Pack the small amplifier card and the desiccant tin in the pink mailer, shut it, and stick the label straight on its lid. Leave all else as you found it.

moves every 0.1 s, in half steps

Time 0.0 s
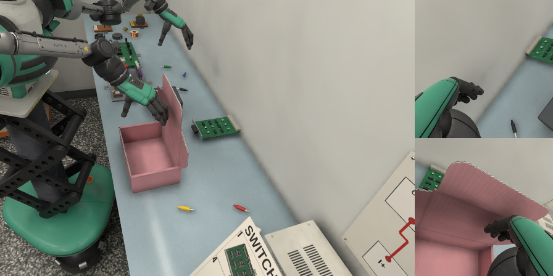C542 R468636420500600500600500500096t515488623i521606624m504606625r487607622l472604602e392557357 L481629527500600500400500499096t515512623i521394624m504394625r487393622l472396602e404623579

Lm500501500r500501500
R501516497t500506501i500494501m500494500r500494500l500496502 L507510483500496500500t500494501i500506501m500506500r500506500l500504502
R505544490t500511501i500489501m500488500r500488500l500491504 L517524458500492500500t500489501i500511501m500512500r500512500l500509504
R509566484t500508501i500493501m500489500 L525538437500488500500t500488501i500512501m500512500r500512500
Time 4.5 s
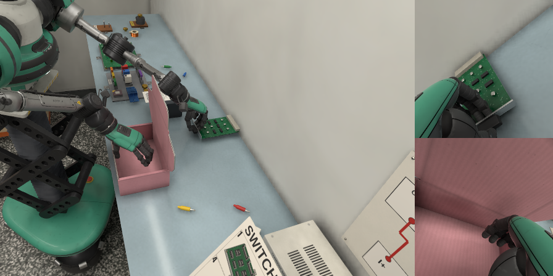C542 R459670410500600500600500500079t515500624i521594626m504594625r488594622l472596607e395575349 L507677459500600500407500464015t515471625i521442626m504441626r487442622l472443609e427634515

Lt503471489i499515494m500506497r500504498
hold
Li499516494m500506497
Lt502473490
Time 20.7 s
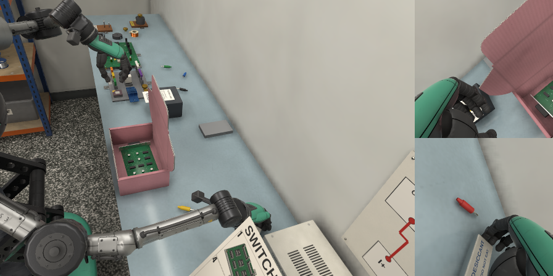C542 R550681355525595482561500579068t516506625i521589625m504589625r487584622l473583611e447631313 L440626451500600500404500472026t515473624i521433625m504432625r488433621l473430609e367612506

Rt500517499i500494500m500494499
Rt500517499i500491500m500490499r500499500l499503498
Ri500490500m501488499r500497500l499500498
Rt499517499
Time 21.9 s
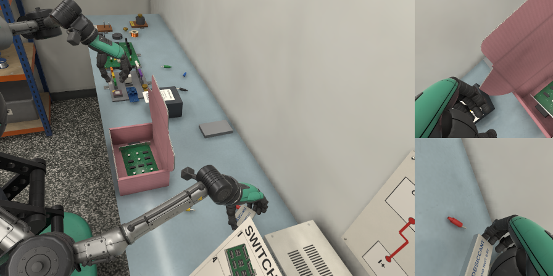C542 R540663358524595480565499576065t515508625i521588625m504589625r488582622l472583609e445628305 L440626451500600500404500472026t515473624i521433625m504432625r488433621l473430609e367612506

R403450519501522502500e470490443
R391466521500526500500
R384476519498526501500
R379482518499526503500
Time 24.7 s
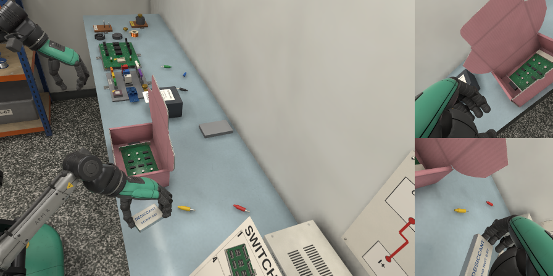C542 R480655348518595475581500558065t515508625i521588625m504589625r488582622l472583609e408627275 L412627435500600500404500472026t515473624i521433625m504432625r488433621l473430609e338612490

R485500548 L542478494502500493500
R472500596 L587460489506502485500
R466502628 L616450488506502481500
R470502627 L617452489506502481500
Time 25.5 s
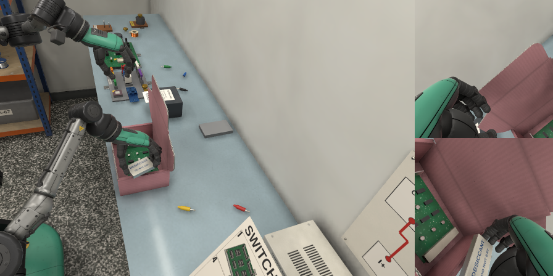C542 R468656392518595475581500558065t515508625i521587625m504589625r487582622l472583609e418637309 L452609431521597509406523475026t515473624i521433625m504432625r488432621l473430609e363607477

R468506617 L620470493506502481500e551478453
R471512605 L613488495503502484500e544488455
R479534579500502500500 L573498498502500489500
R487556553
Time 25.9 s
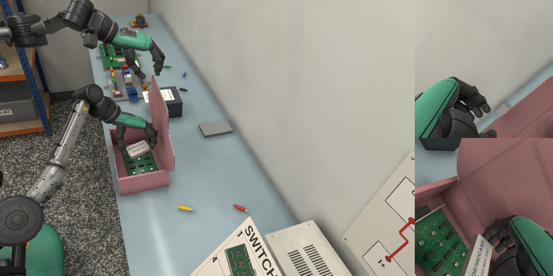C542 R463661411518595474582501558065t515508625i521587625m504589625r487582622l472583609e418637328 L471607431529595511408531477026t515473624i521433625m504432625r488432621l473430609e372603468

R494576525502500499500t501518498m500490499e484518510
R496584508e485522493
R499570498
R501550497
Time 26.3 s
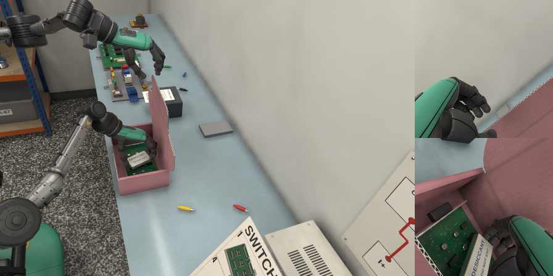C542 R462676413518595475581500558065t516508624i521588625m504589625r487582622l472583609e415641329 L471606431530595511408532477026t515473624i521433625m504432625r488432621l473430609e372603468

R502522499
R500508500
hold
hold
hold
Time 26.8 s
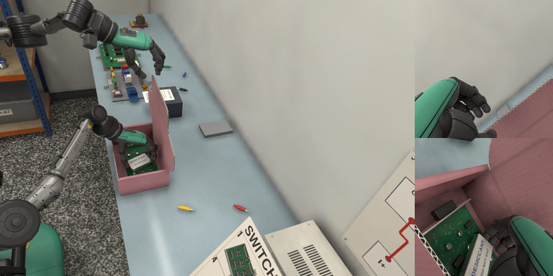C542 R463678413518595475581500558065t516508624i521588625m504589625r487582622l472583609e414642328 L471606431530595511408532477026t515473624i521433625m504432625r488432621l473430609e372603468

Rt500513499i500494500m500492499 L508522504t500498500i500501500m500502500r500502500l500503500
Rt500504500i500498500m500497500 L513544506t500495500i500503500m500504500r500504500l500505500
Rt500499500i500501500m500501500r500501500 L515558507m500504500r500504500
R499492498t500499500i500502500m500502500r500502500l500502500 L515552507t500496500i500503500m500504500r500504500l500505500
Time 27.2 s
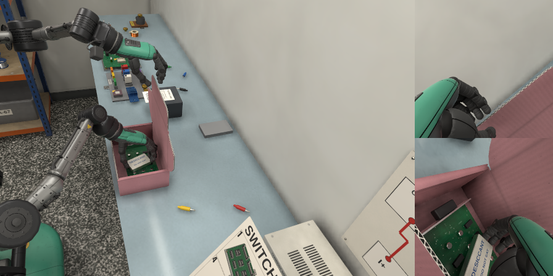C542 R463678413518595475581500558068t516506624i521589625m504590625r487582622l472583609e414642328 L474615432530595511408532477018t515469624i521436625m504436625r488436621l473435609e372607468

R499456492t500499500i500502500m500502500r500503500l500503500 L510534505t500496500i500503500m500504500r500504500l500505500
R502418482t500498500i500502500m500502500r500503500l500503500 Lt500496500i500503500m500504500r500504500l500505500
R503402461504502501500t500493500i500505500m500505500r500507500l500506500 L499500498t500496500i500504500m500504500r500504500l500505500
R506412437508502506500i500505500m500505500r500511500l501508498 Lt500496500m500504500r500504500l500505500
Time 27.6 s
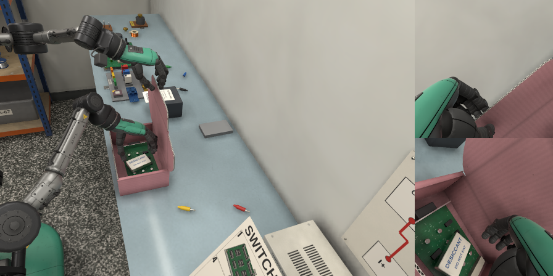C542 R463663408518596477582499557077t516501624i521593625m504594625r487588622l472590609e417639326 L474618432530595511408532477009t515464624i521440625m504441625r488441621l472442609e371609468

R512442405514504510500t499495500m500502500 Lt500496500i500504500m500504500r500504500l500505500
R518468386521504512500l500504498e493500386 Lt500496500i500504500m500504500r500505500l500505500
R525476388529506516500t499500500l499505498 Lt500496500i500504500m500505500r500505500
R528466404534506520500 L497498499501500497500t500501500i500504500m500505500r500504500l500501500
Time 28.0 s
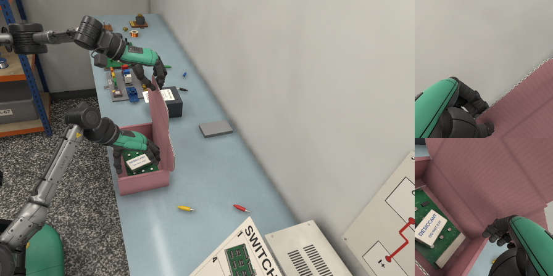C542 R467655387508599493584497555082t515498624i521595625m504595625r487595622l473593608e416639305 L475618432530595511408532477002t514462625i521444625m504446625r488447622l472446610e371609468

R535452424542508524500 L484502495506500481500i500504500
R540440438550510527500 L468508492513500464500i500505500m500500499
R542432450552510529500 L458516489518500454500t501494499i500500499m500500499r500504500l501501500
R543432458552510529500 L458522487519498451500t501490497i500501498m500501499e452544531
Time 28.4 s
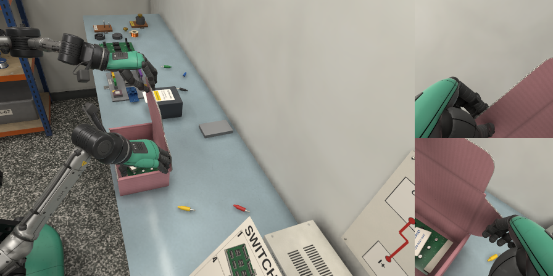C542 R474643377490596527587495548081t515499624i521595625m504595625r487595622l473594607e412638293 L469619430553583519419556482001t515463625i521446625m504447625r488449622l472445610e365614473

R543434464552510529500 L462528488517498452500t501486496i499504498m500504499r500502499l501502499e453544524
R544440468554510528500 L467532490517500452500i499506498r500504498l501503499
R550446479554510528500 L472538493517500452500r501505497
R558458497552510529500 L477546493517498452500t500490497
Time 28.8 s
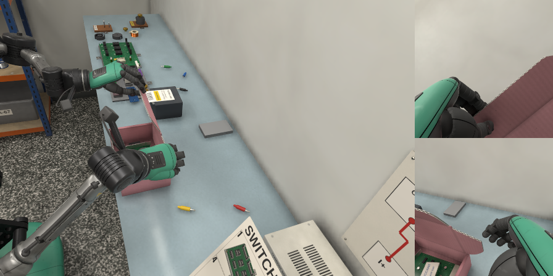C542 R483630372476576561591497541081t515499624i521595625m504595625r487595622l473594607e411639292 L463621428577557528443582491000t515460624i521445625m504447626r487448622l472445610e356623477

R572482530549510525500 L485552499517498452500m501505498e471552491
R575506557541508522500 L492558503517498452500r501505498e480546486
R553514549524506515500 L499558504515498452500e489542480
R523508524 L502556506515498451500m500506496e501540472
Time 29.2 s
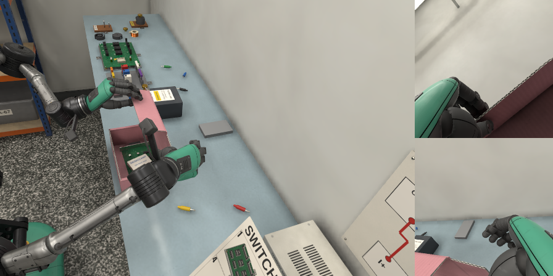C542 R494629381470555578593501536081t515499624i521595625m504595625r487595622l473594607e415639304 L461629427591525533473596501000t515459624i521445625m505446626r487449622l473448609e352632474

R504502505502502499500 L504554507517498450500e512534466
L506552504518500454500
L506536504511500471500
R501500502 L504520505
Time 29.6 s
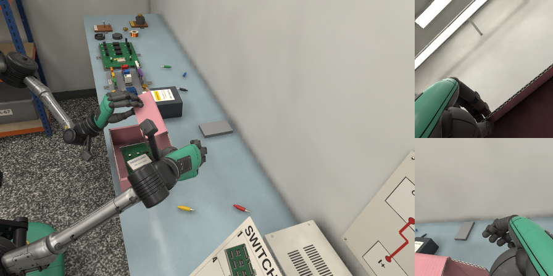C542 R494629381470555578593500536081t515499624i521595625m504595625r487595622l473594607e415639304 L462635427594496534500599511000t515460624i521445625m504446625r488449622l473448609e355638468

hold
hold
hold
Rt500507500i500494500m500494500r500495500l500494502 L501502504496500508500t499495499i500503499m500503499r500502499
Rt500512500i500488500m500489500r500489500l500488502 L499500503492500513500t501500500i500501500m500501500r500501500
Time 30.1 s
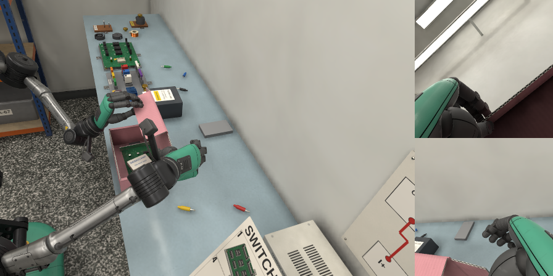C542 R494629381470555578593500536078t515500624i521593625m504593625r487594622l473592608e415639304 L462635427594497534499599511000t515460625i521445625m504446625r487449622l473448609e355638468

Rt500513500i500487500m500488500r500488500l500487501 L496496501480498522500t500501500i500499500m500499500r500499500l500499500
Rt500512500i500488500m500488500r500488500l500491499 L494494502468496530500t500501500i500498500m500498500r500498500l500498500
Rt500511500i500488500m500488500r500488500l500491499 L499476504467496539500t500502499i500498499m500498499r500498499l500497500
Rt500510500i500493500m500489500r500489500l500495500 L506458504475498544500t500502499i500498499m500498499r501498499l500496500e498476520
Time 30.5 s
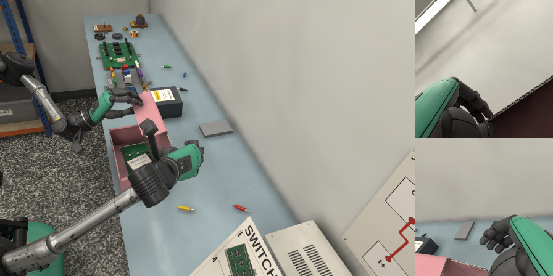C542 R494629381470555578593500536046t515516624i521577625m504577625r487578622l473577609e415639304 L461634427592521534480598493005t515463625i521442625m504443626r487445623l473446609e352638470

Rt500502500i500495500m500495500r500495500l500496500 L513450506483500542500t500509499i500492500m500492499r500491499l499489500e509464520
Rt500502500i500497500m500497500r500497500 L511456509484504539500t500513500i500487500m500487499r500487499l498485500
Rt500499500i500499500 L491464530474510534500t500512500m500489500r500481499l500489500
Rt500505499i500498499m500498499 L469466553461518528500i500495500r501490500l500491500
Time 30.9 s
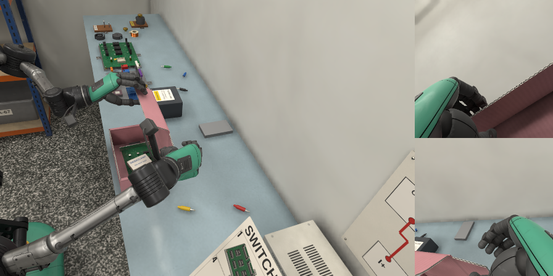C542 R495629381470555578593500536036t515520624i521571625m504571625r487572622l473573609e415639304 L462626430582550527454587481029t515474624i521431625m504431625r487431621l472432609e352631475

Rt500501500i501500500m500499500 L459470567455520524500r500497500
Rt500504500i500498500m500499500 L466474567453520523500r500503500e426446561
Rt500501500i500500501m500501500 L478482565453520524500
Rt500503500i500499500m500499500 L491488566452522527500
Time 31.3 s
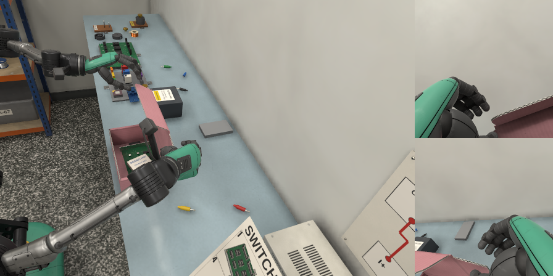C542 R494629381470555578593500536031t515523624i521570625m504570625r487571622l473573609e415639304 L455621442574567497437568464033t515477624i521430625m504429625r488429621l472427609e337621487

Rt500499500i500501500m500501500 L502496567450522528500
Rt500499500 L508500567450522526500
L511504562452520525500
L512506559455520524500
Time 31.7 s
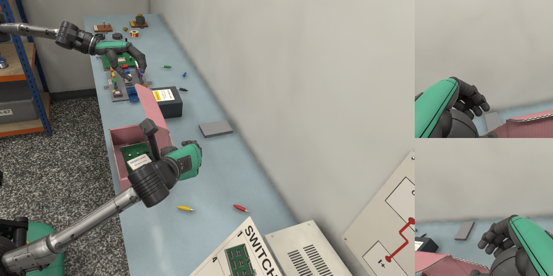C542 R494629381470555578593500536033t515523624i521571625m504571625r487571622l473573609e415639304 L456622454558572463420541456033t515477624i521430625m504429625r488429621l472427609e330612492

L514510554455520524500
L519514550453520523500e525506493
L529522536453520523500
L539536516455520524500
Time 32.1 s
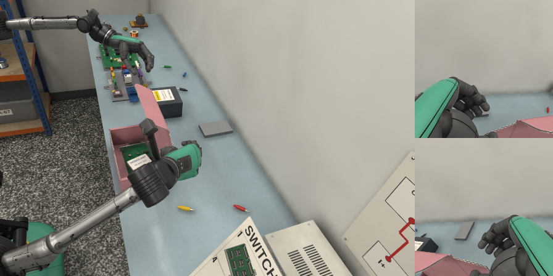C542 R494629381470555578593500536033t515523624i521571625m504571625r487571622l473573609e415639304 L459625464540564434410514458033t515477624i521430625m504429625r488429621l472427609e334612491

L538534500466516518500
L521520495482508508500
hold
L496498499
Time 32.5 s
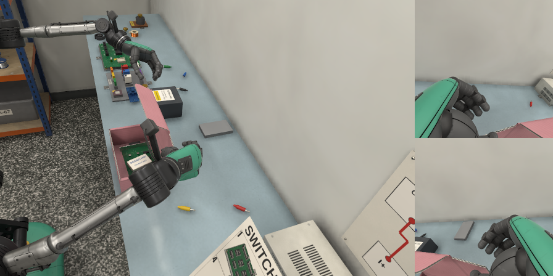C542 R495629381470555578593500536033t515523624i521571625m504571625r487571622l473573609e415639304 L464629463530555422407500464033t515477624i521430625m504429625r488429621l472427609e343616487

L496500499500500500500
hold
L502500499
R499502503t500502500i500498500m500497500r500497500l500497500 L501502497t500498500i500502500m500502500r500502500l500503500
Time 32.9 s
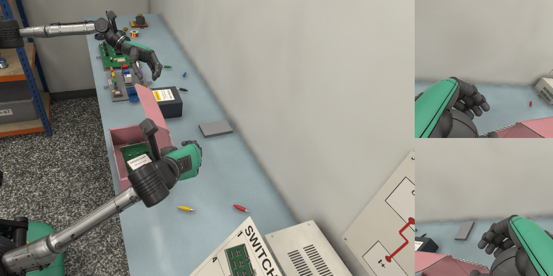C542 R494629381470555578593500536033t515523624i521571625m504571625r487571622l473573609e415639304 L464629463530555422407500464033t515477624i521430625m504429625r488429621l472427609e342616487

R494514519t500504500i500495500m500495500r500495500l500495500 L502510489t500496500i500504500m500504500r500504500l500505500
R489528536m500495500r500495500l500495500 L505524477500498500500m500504500r500504500l500505500
R488538546503500501500t500504500i500495500m500495500r500495500l500495500 L507532470t500497500i500504500m500504500r500504500l500505500
R490538544t500503500i500495500m500495500r500495500l500495500 L507534470498498501500t500497500i500504500m500504500r500504500l500505500
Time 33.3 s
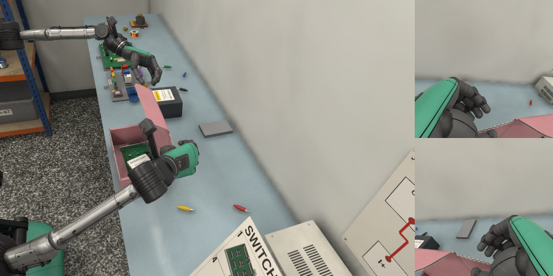C542 R493634387470555578593500536023t515527624i521566625m504565625r487566622l473567609e414642307 L465633460531555422407500463025t515473624i521434625m504434625r488434621l472433609e343617486

R493524528t500503500i500495500m500495500r500495500l500495500 L507530470t500497500i500504500m500504500r500504500l500505500
Rt500503500i500495500m500495500r500495500l500495500 L507528472t500497500i500504500m500504500r500504500l500505500
Rt500504500i500495500m500495500r500495500l500496500 L504518482499500498500t500497500i500504500m500505500r500504500l500505500
Rt500504500i500495500m500495500r500494500l500495500 L501508491t500497500i500504500m500505500r500504500l500505500
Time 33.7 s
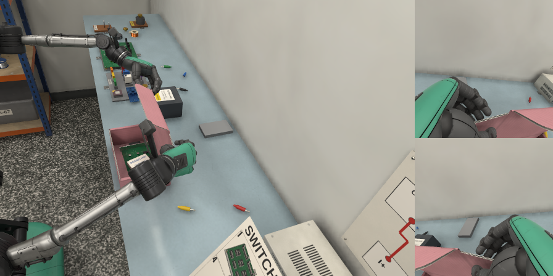C542 R492637390470554579593500536013t515531624i521559625m504559625r487559622l472561609e413643308 L466639454531554422407500463016t516470624i521439625m504439625r488439621l472439609e344620485

Rt500504500i500495500m500495500r500494500l500495500 Lt499496500i500504500m500505500r500504500l500505500
Rt500504500i500495500m500495500r500494500l500495500 Li500504500m500505500r500504500l500505500
Rt500504500i500494500m500495500l500495500 Lt500496500i500504500m500505500r500505500l500505500
Rt500504500 Lt500496500i500505500m500505500r500505500
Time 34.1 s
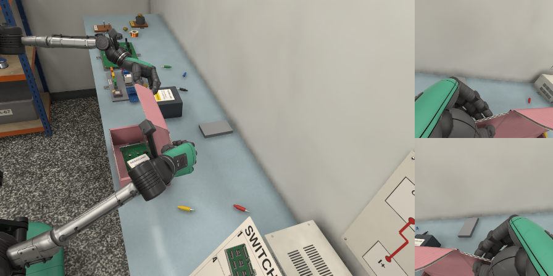C542 R492637390470554579593500536002t515536624i521553626m504553626r487553622l472555609e413643308 L466639454531554422407500463006t515466624i521444625m504446625r488444621l472446609e343620485

R497500499500506500500m500499499 L498498501501494502500t500496500i500505500m500504500r500505500
R493500498498522501500t500505498i500497498m500498499r500498499l500496500 L493500498501478502500t500496500i500504500m500501500
R487500498498536501500t501512496i499494497m500497498r500497499 L487500494503464501500t500497499i500501499m500501499r500505500l500503500
R482500498497542499500t501517493i499492496m501495497l501497500 L484502491503458501500t501491497i500503498m500503498r500501499l500504500
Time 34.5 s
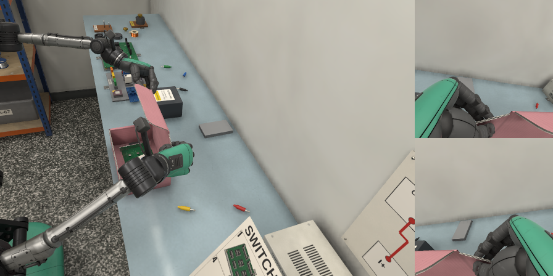C542 R491637390481555581597500523000t515536624i521550625m504551625r487552622l472551609e410646306 L466639454541555427413500451001t515464625i521448625m504448626r487448622l472448610e340617488

R482498498499544498500m501496498r501497499 L485502488501456502500t501485494i500506497m501505498r500503499
R485498501500546500500t502517494 L489502487501454502500t501483494i500507497r501503498l501502499
R484498503501548502500 L489502487501452502500i499507497l502502499
R481498506499548503500l502497499 L491502486499450503500m500505498l501502499
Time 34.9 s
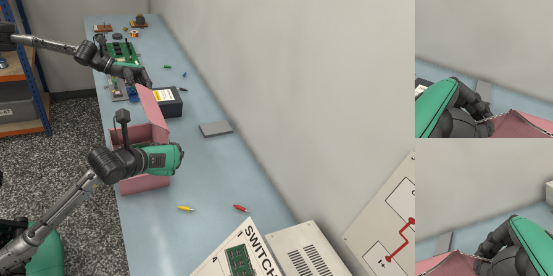C542 R489637390507555583600500492000t515537624i521550625m504551625r488551622l472551610e402653305 L463639452561556444432500427000t516462624i521449625m504449625r488449622l472450609e336619488

R479498507498550501500 L490502484498448501500i499508497r500502499l501501500
R480500509500550500500 L492502482500448500500
R480500511503550501500 L491502480500448500500e544530468
R479500513503550501500e480518558 L492504477498450501500
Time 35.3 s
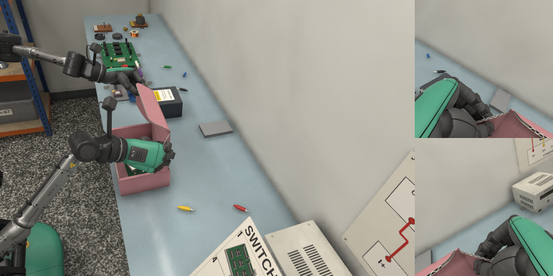C542 R486637391534555576591499459000t516538624i521551625m504551625r488551622l472550610e396659314 L462638450577555468461501408000t516462624i521449625m504449625r487449621l473450610e342627483

R475500515502550499500e494506544 L491504474497450499500
R470504517505548496500e491506541 L489508468497452497500
R462506519508546493500e470514555 L484512461497454491500
R452518514516534486500 L473522458497464480500
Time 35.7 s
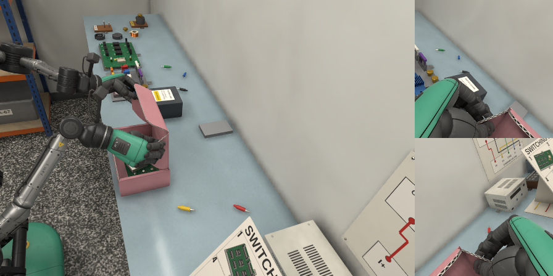C542 R481637392560552562572499431000t516539624i521552625m504552625r488551622l473549609e392661322 L460639445586551494493500400000t516461624i521448625m504449625r487449621l473451610e352632474

R441528506524518477500 L459534459498480469500
R439542495526506472500t501514495i499488496m500495498l499500500 L450548464500492462500e456564477
R444550490528502469500t500514495i499489497 L450558471501498460500e434576474
R451560487524500466500 L454566478503498461500e428576468
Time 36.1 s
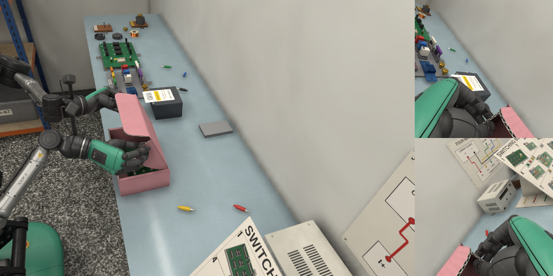C542 R470643390573528562565499424000t516538624i521553626m504552626r488549621l473548609e377667316 L451644439596527503503501400000t517461624i521447625m504448626r488450621l473451609e346644469

R458564487519498464500 L459570485509498463500t499486494i499509496l499501499e431566465
R471552495511498475500i500488495 L471556489511500475500e450546471
R488530502504498488500 L487534494505500490500
Ri499490495r500498499
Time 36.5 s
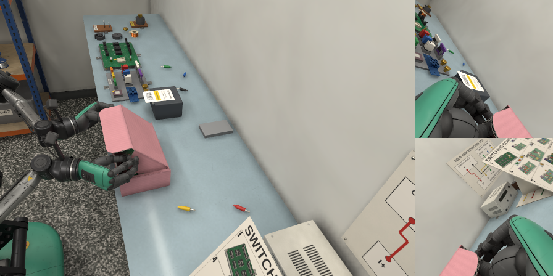C542 R464651388576508564564495424000t516538624i522553626m504552626r488550621l472548609e368668307 L444652437600508504504505400000t516462624i521447625m504448626r488450621l472452608e336653464

hold
hold
Ri499488496
Lt498486495m501506496
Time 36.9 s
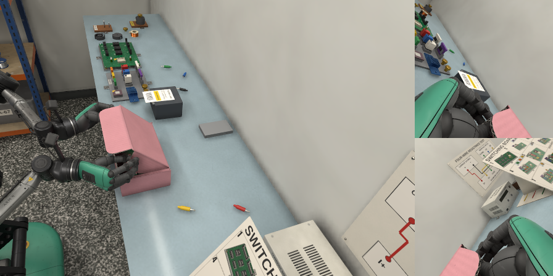C542 R464651388576507564565495424000t515538624i521553626m504552626r488549621l472548609e368668307 L444652437600508504504505400000t516462624i521447625m504448626r488450621l472452608e336653464

Rt501509496i500492497m500496498r500499500
R499502504t500502499i500498499m500499500
Rt500499500i500501499m500501500r500501500l500501500
R499502503t500499500i499502500m500502500r500502500l500502500
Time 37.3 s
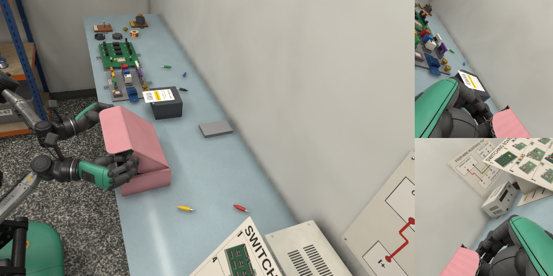C542 R464651388576508564565495424002t515537624i521555626m504554626r487550622l472549609e368668307 L444652437600508504504505400000t516462624i521447625m505448625r488450621l472452608e336653464

R495502498t500498500m500502499r500503500l500503500
R479500482497498503500t500497500i500502500m500502500r500503500l500503500
R470496462493496504500t500493500i500507499m500508500r500509500l500507500 L504506499501500502500
R474488441483490506500t500489500i500515499m500514499r500515500l500519500e489480419
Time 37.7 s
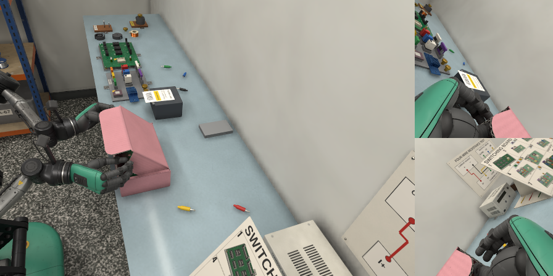C542 R460651383575511566567493426013t515532624i521560626m504560626r487558622l472555609e365668303 L444653437600507504504505400000t515462624i521448625m505448625r487450621l472452608e336653464

R488478434471482508500t500485500i500515499m500517499r500516500l499522500 Li499508498r501502499
R496470446463476510500t500485501i500514500m500513500r500516500l499517501 L503506501
R500460468460472512500t500491500m500509500l501512500
R500450494456470513500t500496500r500507500l501507500e577450440
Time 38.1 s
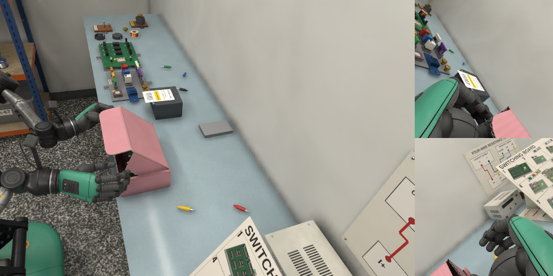C542 R458645374561534572579481441045t515517624i521577625m504577625r487576622l472578610e370660284 L445653437600507504504505400000t515462624i520448626m505448625r488450621l472452608e336653464

R500442513452470514500e597448462
R500440525450470515500
R499442534452468514500
R496450544452468514500
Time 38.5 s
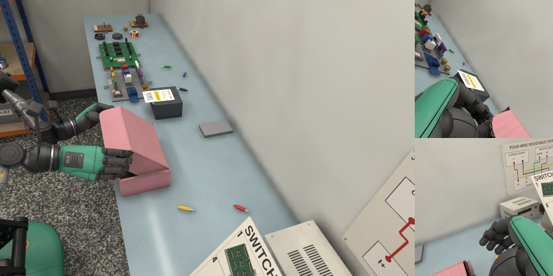C542 R457634379542562566591474467047t515516624i521577625m504578625r487578622l472580609e390650281 L445653437600507504504505400000t515462624i520448626m505448625r488450621l472452608e336653464

R492456551452468514500
R490466558454470514500 Lm500505498
R490476565458470512500
R491488573459472510500
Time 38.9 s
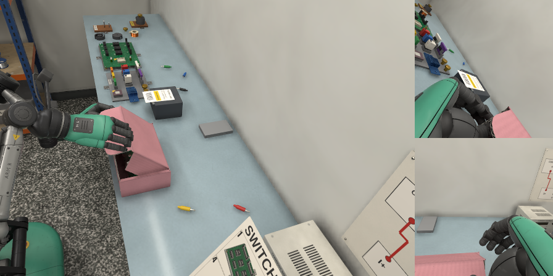C542 R454629390523584550597476495047t515516624i521577625m504578625r487578622l472580609e408644295 L445653437600507504504505400000t515462624i520448626m505448625r488450621l472452608e336653464

R490496582459474510500
R488504589459474510500e557458603
R486508596458472512500e547452606
R486510596458472512500
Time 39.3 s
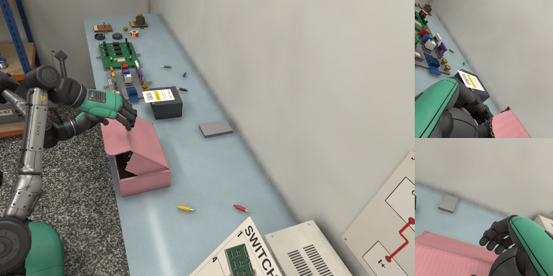C542 R451630408509596525597486519047t515516624i521577625m504578625r487578622l472580609e419636316 L445653437600507504504505400000t515462624i520448626m505448625r488450621l472452608e336653464

R487512591462474511500
R487522574468480507500
R490532556475484507500e509468550
R494544538482488504500e508474525
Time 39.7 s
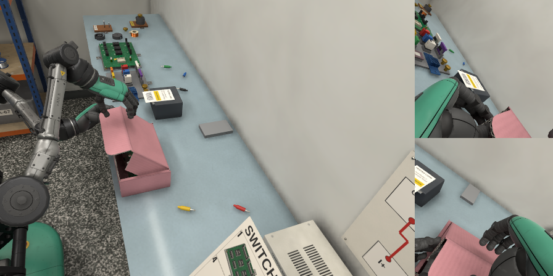C542 R448636421502600504594497535047t515516624i521577625m504578625r487578622l472580609e422628333 L445653437600507504504505400000t515463624i520448626m505449625r488450621l472452608e336653464

R498544524489492504500e504488511
R499528511494496502500
R499510504
R500502500
